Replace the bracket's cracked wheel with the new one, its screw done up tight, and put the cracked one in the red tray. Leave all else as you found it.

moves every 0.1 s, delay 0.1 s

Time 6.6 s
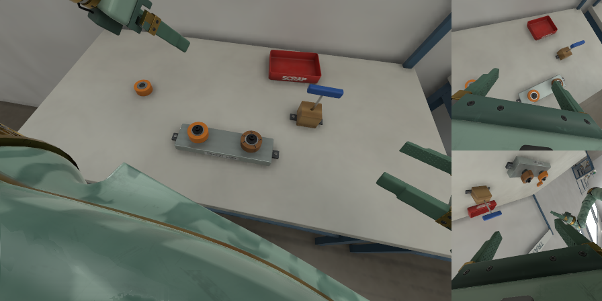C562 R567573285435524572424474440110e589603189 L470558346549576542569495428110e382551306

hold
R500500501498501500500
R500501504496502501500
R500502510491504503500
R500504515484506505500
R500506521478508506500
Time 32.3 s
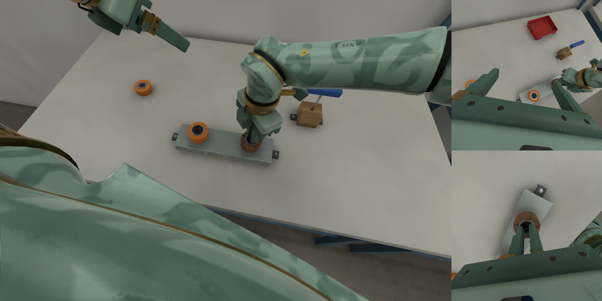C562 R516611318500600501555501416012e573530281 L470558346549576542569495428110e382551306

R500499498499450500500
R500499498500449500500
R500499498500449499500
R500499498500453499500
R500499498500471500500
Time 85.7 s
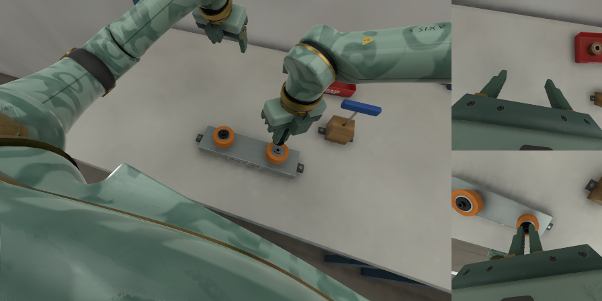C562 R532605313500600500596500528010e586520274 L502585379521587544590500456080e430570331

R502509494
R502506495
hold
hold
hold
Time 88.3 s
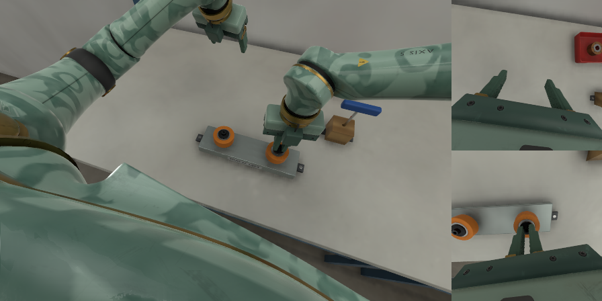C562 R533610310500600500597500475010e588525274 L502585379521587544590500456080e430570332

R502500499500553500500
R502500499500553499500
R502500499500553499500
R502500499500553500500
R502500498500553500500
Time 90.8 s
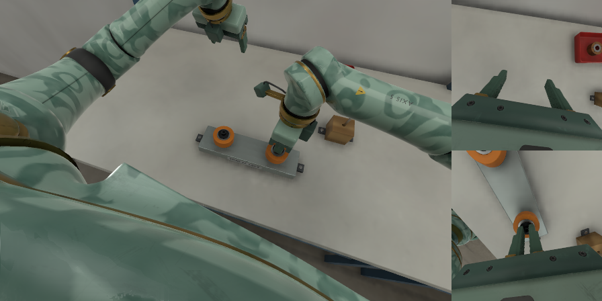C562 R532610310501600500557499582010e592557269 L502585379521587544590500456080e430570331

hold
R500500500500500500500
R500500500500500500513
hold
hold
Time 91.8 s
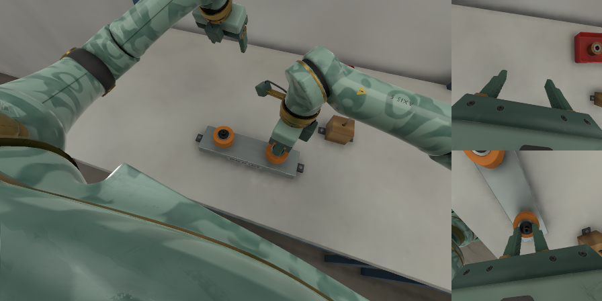C562 R532610310500600500543500590023e592556269 L502585379521587544590500456080e430570331

R500499499500447500500
R500500499500447500500
R500499499500447500500
R500499500500447500500
R500499500500447500500
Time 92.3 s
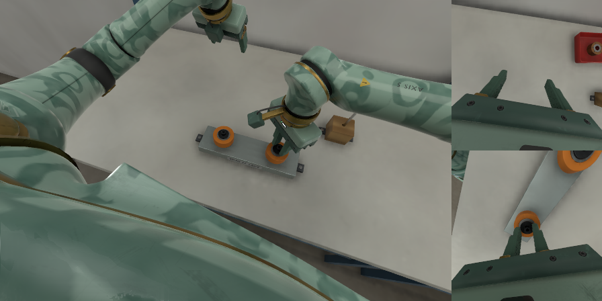C562 R533610310500600500446500584023e593547271 L502585379521587544590500456080e430570331

R500499499500447500500
R500499499500448500500
R500500500500448500500
R500500500500447500500
R500499500500447501500
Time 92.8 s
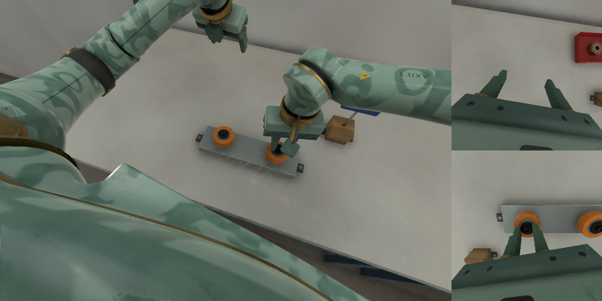C562 R533610310501600500400501499023e592539273 L502585379521587544590500456080e430570331

R500499499500447501500
R500500499500448500500
R500499500500448500500
R500499500500447500500
R500500499500447500500
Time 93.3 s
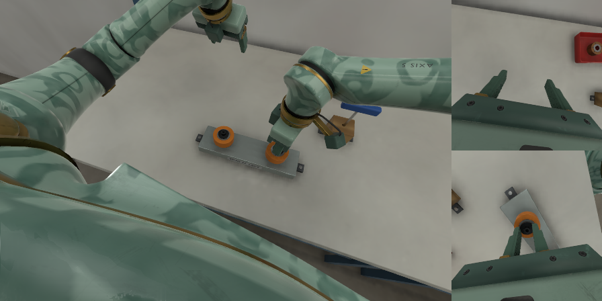C562 R533610310500600500448500415023e591533273 L502585379521587544590500456080e430570331

R500499500500447500500
R500499500500447500500
R500499500500447500500
R500500499500447500500e499496500
R499500499500447500500
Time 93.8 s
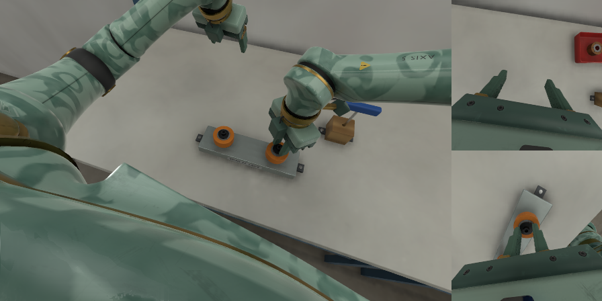C562 R533610310500600500546500411023e589527274 L502585379521587544590500456080e430570331

R500500499500447500500
R500499500500447500500
R500499500500448500500
R500500500500448500500
R500500499500451499500
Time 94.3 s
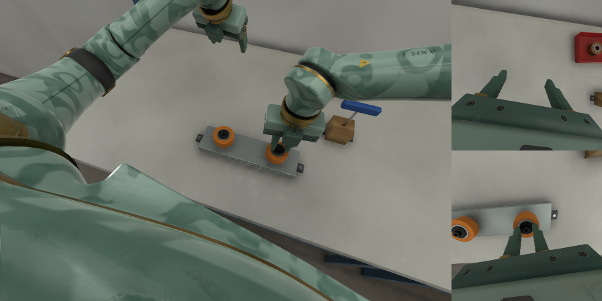C562 R533610310500600500600500492023e588524274 L502585379521587544590500456080e430570331

R499499500500470499500
R499499500500490500500
R500500499
R501500499500500500500
hold
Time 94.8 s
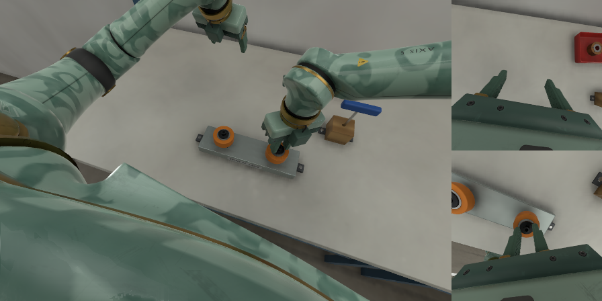C562 R533610310500600500596500529023e587523274 L502585379521587544590500456080e430570331

R500499500500500500476
hold
hold
hold
R500500500500504500500
R500500500500523500500
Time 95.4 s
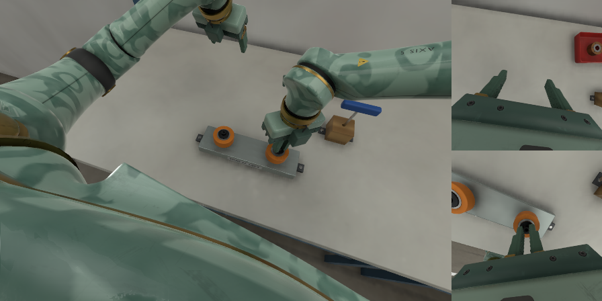C562 R533610310500600500596500529012e587523274 L502585379521587544590500456080e430570331

R500500500500543500500
R501500500500551500500
R501500500500552500500
R501500500500553500500
R501500500500553500500
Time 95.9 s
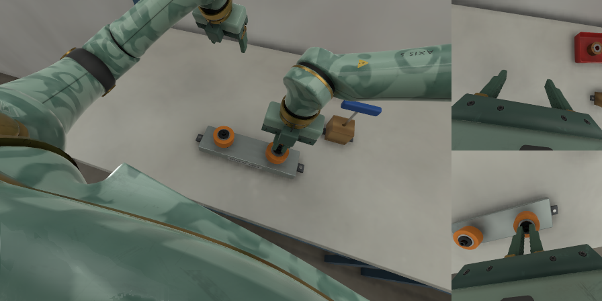C562 R533610310500600500594500465012e588525274 L502585379522587544590500456080e430570331

R501500499500554500500
R501500499500553500500
R501500498500553500500
R500500499500553500500e504512499
R500500499500553500500
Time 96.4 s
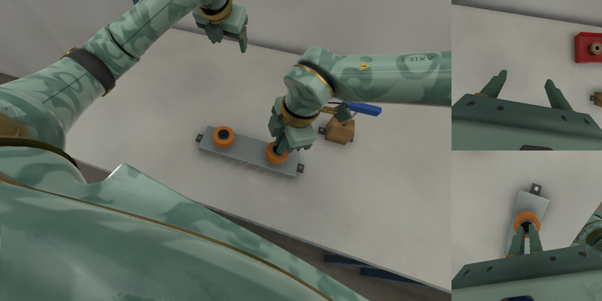C562 R533610310500600500520500402011e590529274 L502585379521587544590500456080e430570331

R500500499500553500500
R500500499500553500500
R500500499500553500500
R500500499500553500500
R500500499500553500500
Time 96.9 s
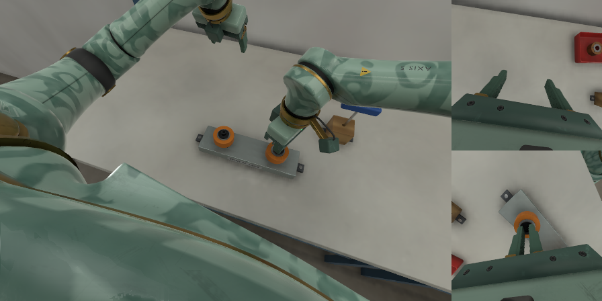C562 R533610310500600500427500431010e592535273 L502585379522587544590500456080e430570331

R500500499500553500500
R501500499500553500500
R501500499500553500500
R501500499500553500500
R501500499500553500500
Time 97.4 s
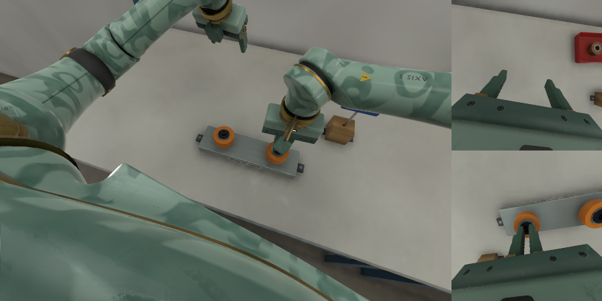C562 R533610310500600500407500536010e593541272 L502585379522587544590500456080e430570331

R501500499500553500500
R501500499500553500500e501518497
R501500499500553500500
R501500499500553500500
R501500499500553500500
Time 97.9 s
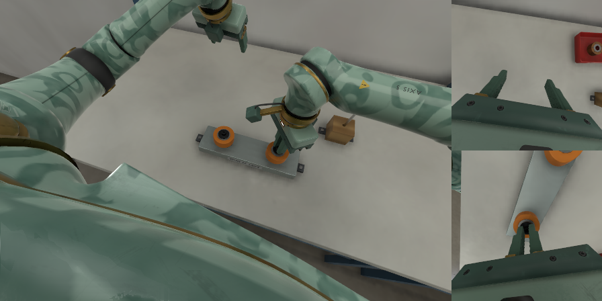C562 R532610310500600501481499598010e593550271 L502585378522587544590500456080e430570331

R501500499499553500500
R501500499499549500500
R501500499500530500500
R501500499500510500500
hold
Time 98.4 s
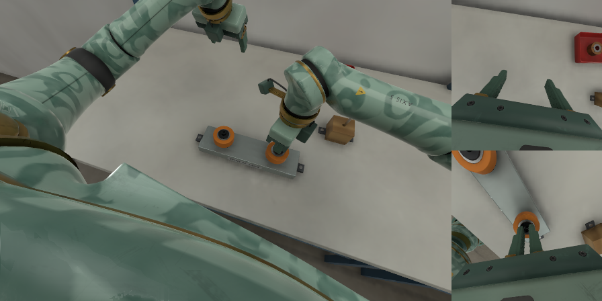C562 R532610310500600500561500579010e593557269 L502585378522587544590500456080e430570331

hold
R501500499500499500513
hold
hold
R500499499
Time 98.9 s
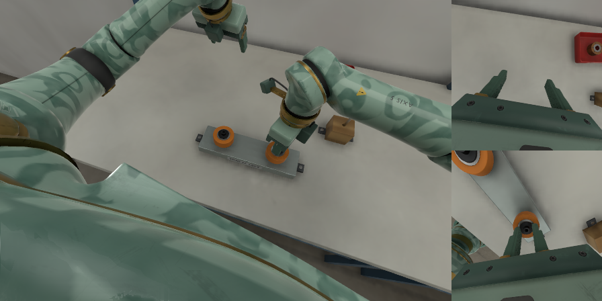C562 R533610310500600500564500577023e593557269 L501585378521587544590500456080e430570331

R499499499500488500500
R500499499500466500500
R500498499500451500500
R500498499500448500500
R500499500500447500500
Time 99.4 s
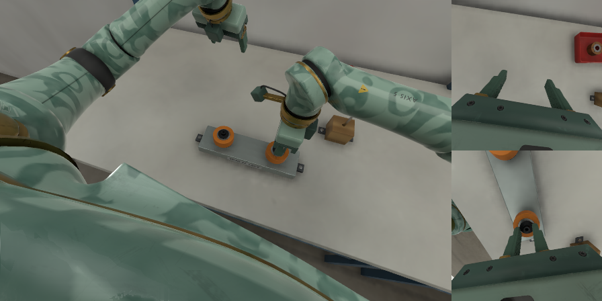C562 R533610310500600500524500597023e593553270 L501585378521587544590500456080e430570332

R500500500500447500500
R500499500500447500500
R499499500500447500500
R499499499500448500500
R500500499500448500500
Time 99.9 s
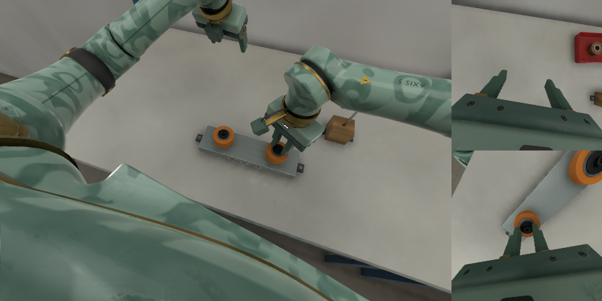C562 R533610310500600500430500572023e593544272 L501585378521587544590500456080e430570331

R500500500500447500500
R500499500500447500500
R500499499500448500500
R500499499500448501500
R500499500500447501500
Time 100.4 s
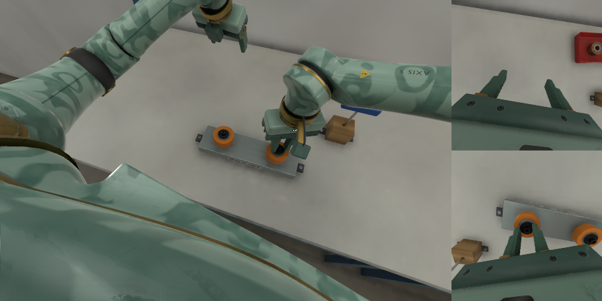C562 R533610310501600500402501479023e592536273 L501585378521587544590500456080e430570331

R500500500500447500500
R500500500500447500500
R500499499500447500500
R500499499500447500500
R500500499500447500500
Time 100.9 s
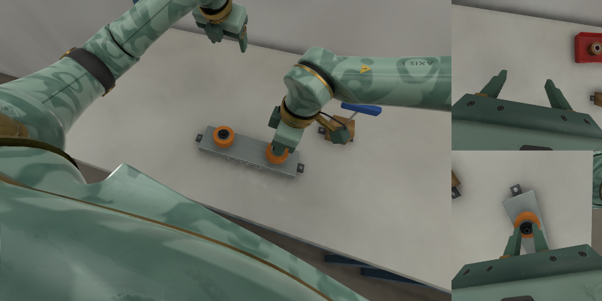C562 R533610310500600500467500406023e590530273 L501585378521587544590500456080e430570331

R500499500500448500500
R500500500500448500500
R500500500500447500500
R500500500500447500500
R499499499500447500500
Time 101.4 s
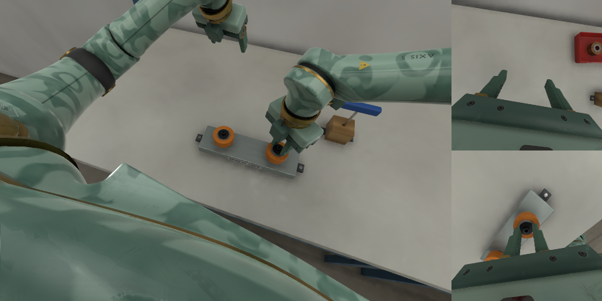C562 R533610310500600500562500422023e589526274 L501585378521587544590500456080e430570331

R499499499500447500500
R500500499500447500500
R500499500500447500500
R500499500500460499500
R500500500500481499500
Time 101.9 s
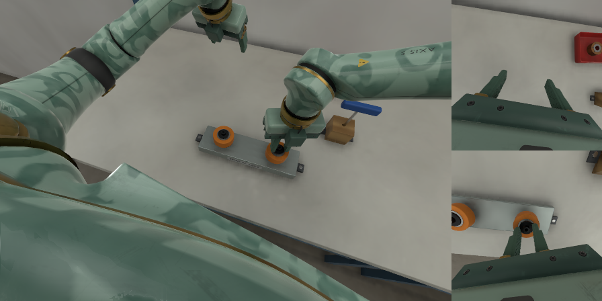C562 R533610310499600500600501502023e587522274 L501585378521587544590500456080e430570331

hold
hold
R500499499500501500476
hold
hold
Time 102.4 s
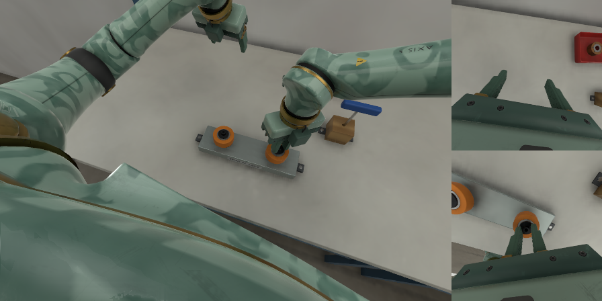C562 R533610310500600500596500529012e586522274 L501585378521587544590500456080e430570331

hold
R500499500500504500500
R500499500500522500500e504506499
R500499500500542500500
R501499500500552500500
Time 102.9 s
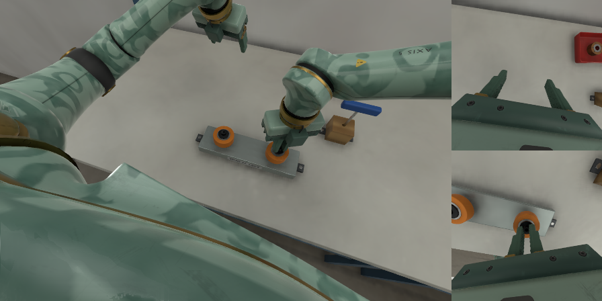C562 R533610310500600500599500514012e587523274 L502585379521587544590500456080e430570331

R501499500500553500500
R501499500501553500500
R501499500501553500500
R501499499500553500500
R501499499500553500500
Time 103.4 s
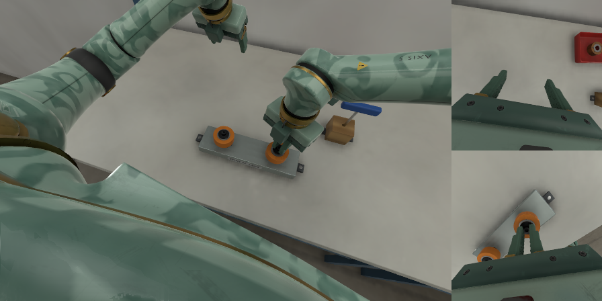C562 R533610310500600500557500418012e589527274 L502585379521587544590500456080e430570331

R501500499500553500500
R501500499500553500500
R501500499500553500500
R501500499500553500500
R500500499500553500500
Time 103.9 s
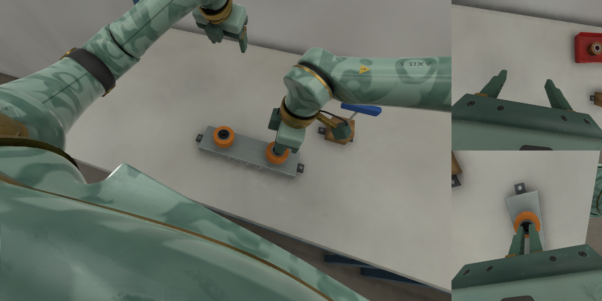C562 R533610310500600500470500405010e591531273 L502585379522587544590500456080e430570331

R500500499500553500500
R500500499500553500500
R501500499500553500500
R501500499500553500500
R501500499500553500500
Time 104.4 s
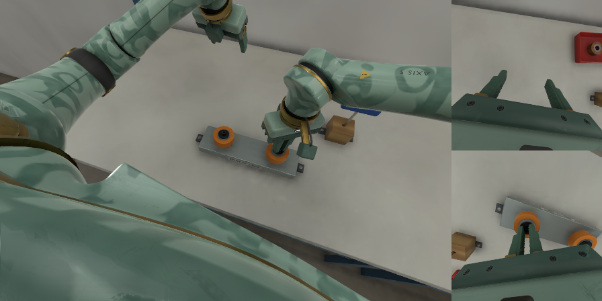C562 R533610310500600500403500476010e592537273 L502585379522587544590500456080e430570331

R501500499500553500500
R501500499500553500500
R501500499500553500500
R501500499499553500500
R501500499499553500500e500518498
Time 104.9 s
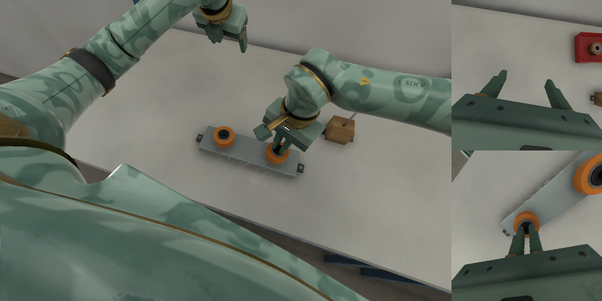C562 R533610310500600501435499576010e593544272 L502585379522587544590500456080e430570331

R501500499500553500500
R501500499500553500500
R501500499500553500500
R501500499500553500500
R501500499499549500500
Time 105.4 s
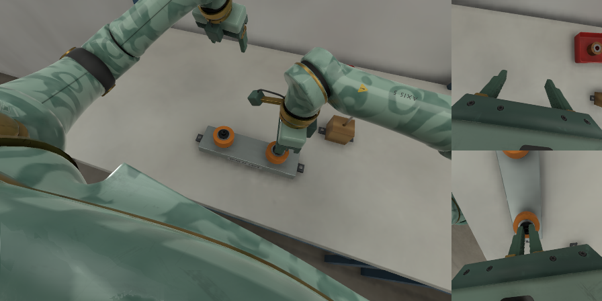C562 R532610310500600501531499595010e593552270 L502585378522587544590500456080e430570331

R501500499499530500500
R501500499500510500500
R501500499500502500500
hold
R501500499500500500513
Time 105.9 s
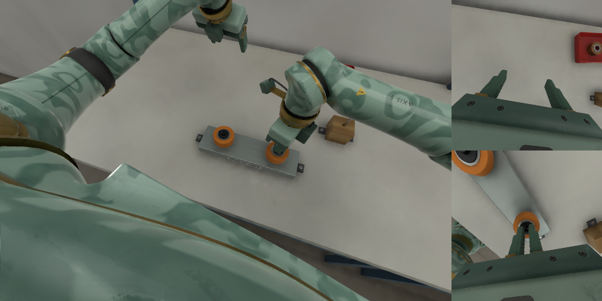C562 R532610310500600500564500577010e593557269 L502585378522587544590500456080e430570331

hold
hold
hold
R499499499500495500500
R499498499500477500500
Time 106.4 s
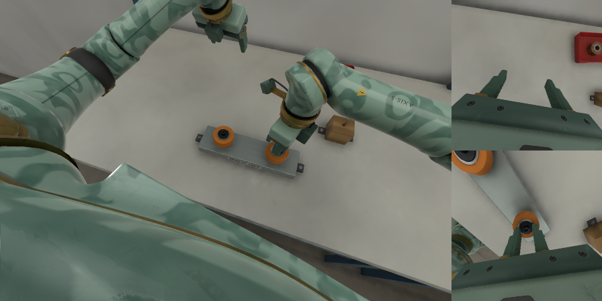C562 R533610310500600500564500577023e593557269 L501585378521587544590500456080e430570331

R500498500500457500500
R500499500500448500500
R500499499500447500500
R500499499500448500500
R500499500500448500500
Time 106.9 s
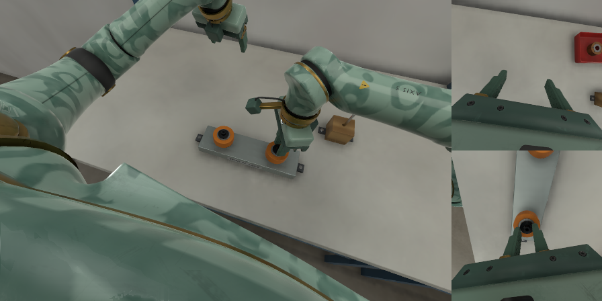C562 R533610310500600500484500599023e593550271 L501585378521587544590500456080e430570331

R500499500500447500500
R500500499500447500500
R499500499500447500500
R499499500500447500500
R500499500500447501500
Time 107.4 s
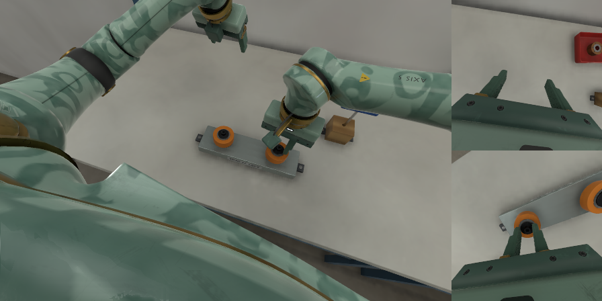C562 R533610310500600500412500548023e593541272 L501585378521587544590500456080e430570332

R500499499500447501500
R501500499500448500500
R500500500500447500500
R500499500500447500500
R500499499500447500500
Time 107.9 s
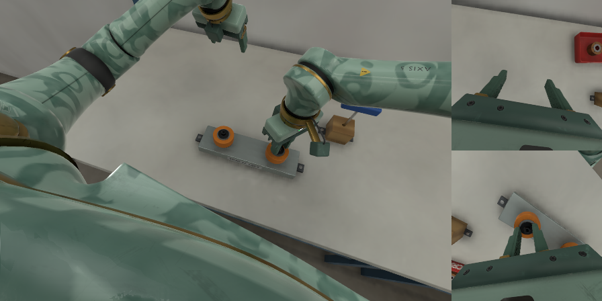C562 R533610310500600500419500442023e591534273 L501585378521587544590500456080e430570331

R500500499500447500500
R500500500500448500500
R499499500500448500500
R500499500500447500500
R500500499500447500500
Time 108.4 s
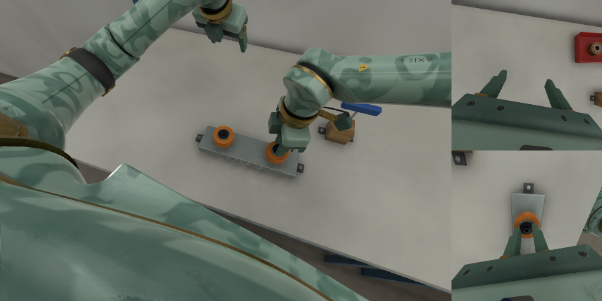C562 R533610310500600500507500400023e589529274 L501585378521587544590500456080e430570331

R500499500500448500500
R500499500500447500500
R499500499499447500500
R500500499500447500500
R500500500500447500500
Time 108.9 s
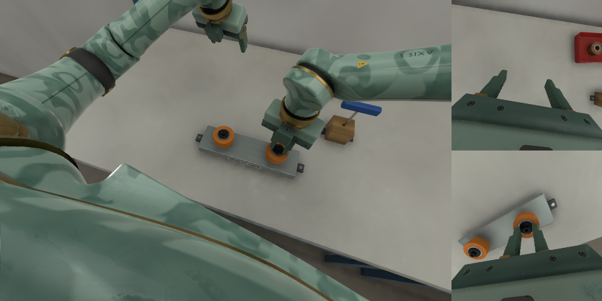C562 R533610310500600500583500444023e588524274 L501585378521587544590500456080e430570332

R500499500500448500500
R500499499500451500500
R500500499500469500500
hold
R500499500500499499500
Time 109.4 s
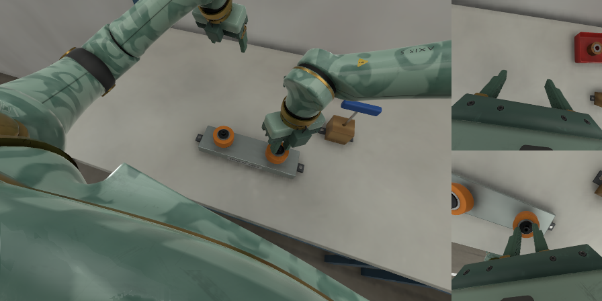C562 R533610310500600500596500528023e587522274 L501585378521587544590500456080e430570332

hold
R499500499500500500476
hold
R500499500
R500499500
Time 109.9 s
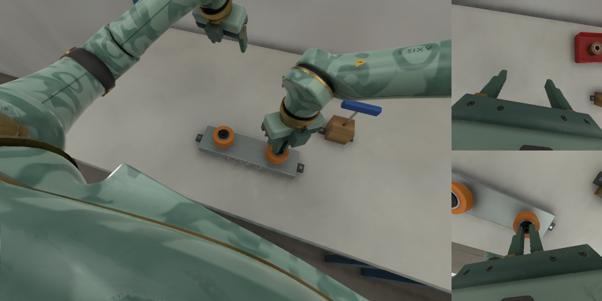C562 R533611310500600500596500529012e586522274 L501585378521587544590500456080e430570331

R500499500500512500500
R500499500500534500500
R500499500500549500500e505508499
R501499500500552500500
R501499500501553500500
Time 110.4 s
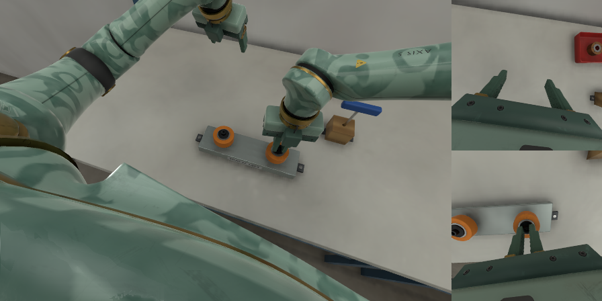C562 R532610310500600500597500475012e587524274 L501585378522587544590500456080e430570331

R501499500501553500500
R501499500500553500500
R501499499500553500500
R501499499500553500500
R500499499500552500500
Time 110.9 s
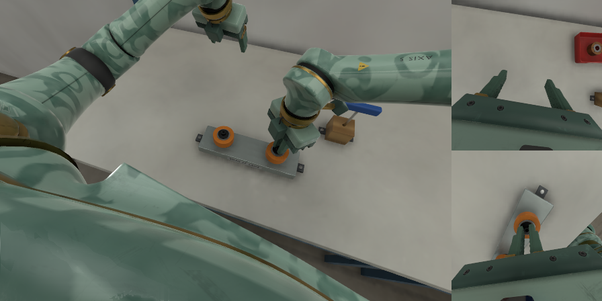C562 R533610310500600500530500404011e589527274 L501585378521587544590500456080e430570331

R500499499500553500500
R500499499500553500500
R500499499500553500500
R500499499500553500500
R500499499500553500500
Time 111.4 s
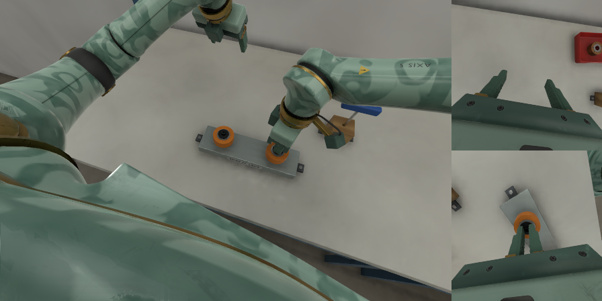C562 R533610310500600500435500424010e591532273 L501585378521587544590500456080e430570331

R500499499500553500500
R500499499500553500500e504514497
R501499499500553500500
R501499499500552500500
R501499499500553500500
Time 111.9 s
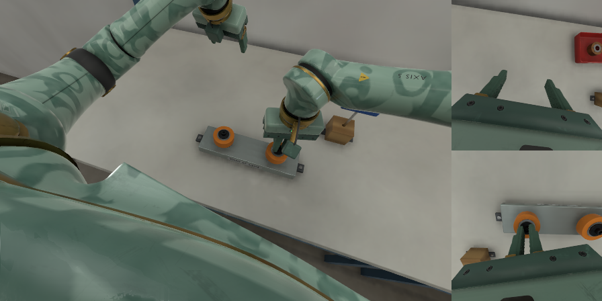C562 R533611310500600500401500516010e593539272 L502585379521587544590500456080e430570331

R501499499500553500500
R501499499500553500500
R501499499500553500500
R501500499500553500500
R501500499500552500500
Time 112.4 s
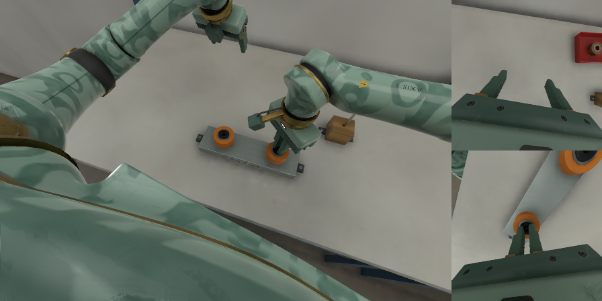C562 R532611310500600500462499592010e593547271 L502585379522587544590500456080e430570331

R501500499499553500500
R501500499499553500500
R501500499500552500500
R501500499500540500500
R501500499500519500500
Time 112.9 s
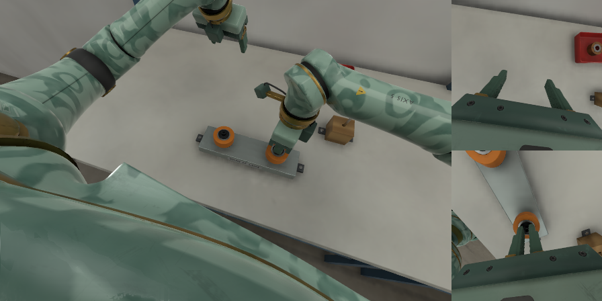C562 R532611310500600501556500583010e593555270 L502585379522587544590500456080e430570331

hold
hold
R501500499499500500513
hold
hold
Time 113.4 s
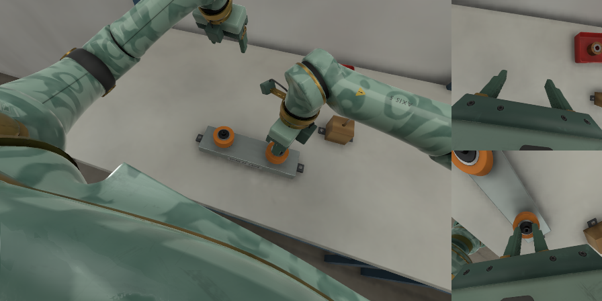C562 R533611310500600500564500577023e593556269 L502585379521587544590500456080e430570331

R500499499
R499499499500496499500
R499499499500477500500
R500499499500458500500
R500499500501450500500
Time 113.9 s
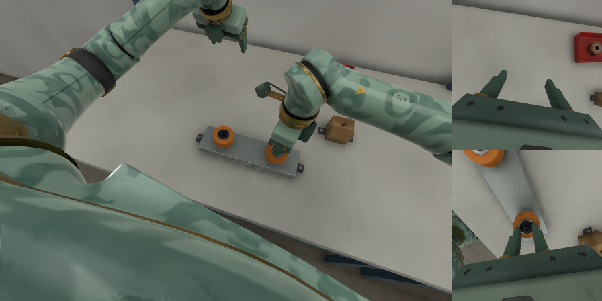C562 R533611310500600500544500590023e593555270 L502585379521587544590500456080e430570331

R499499500500448500500
R500499499500448500500
R500499499500449500500
R500499499500448500500
R500499500500448500500
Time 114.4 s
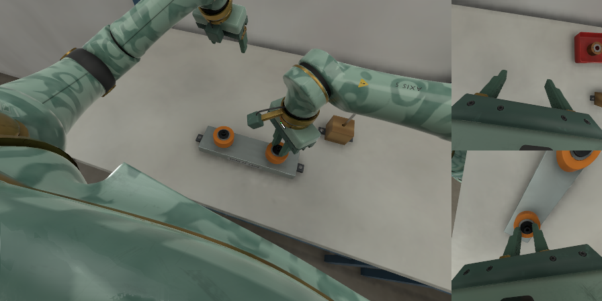C562 R533611310500600500449500586023e593546271 L502585379521587544590500456080e430570331

R500499500500448500500
R500500500500448500500
R500500499500449500500
R500499499500449500500
R500499500500448500500e499492501
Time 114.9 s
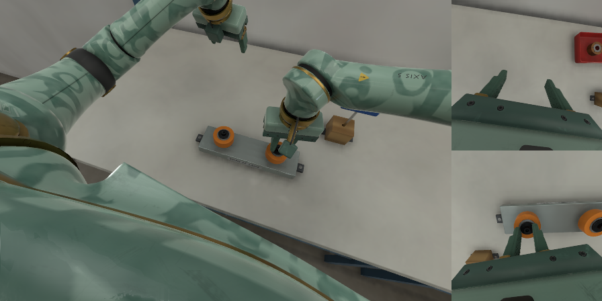C562 R533611310500600500400500503023e592539273 L502585379521587544590500456080e430570331

R500500500499448500500
R500500500500449500500
R500499499500448500500
R500499499500448500500
R500500499500448500500
